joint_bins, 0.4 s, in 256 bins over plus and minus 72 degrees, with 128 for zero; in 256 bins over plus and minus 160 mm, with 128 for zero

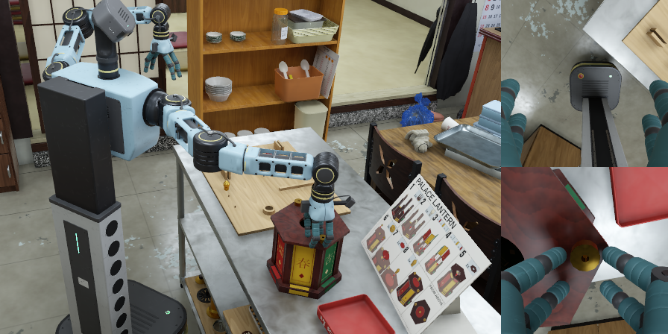R joints 86 130 -87 60 -87 91 -109, -7 -762 211, 0 -1 -100, -78 -62 0, 31, tips 18 -24 131, 19 24 131, -19 23 131, -19 -23 131. L joints 119 32 -96 96 -65 97 -25, 440 92 355, 0 0 -100, 0 -100 0, 112, tips 19 66 131, 19 -66 131, -19 -66 131, -19 66 131. Torso joints 724. Base. Camera -1129 -1135 1126, 76 40 -52, 49 -87 5

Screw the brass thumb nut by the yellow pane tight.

131 123 128 117 125 129 61 54 128 131 128 128 125 128 128 124 128 128 132 128 128 128 128 129 128 127 128 255 128 128 128 128 128 128 128 128 128 128 128 128 130 128 128 128
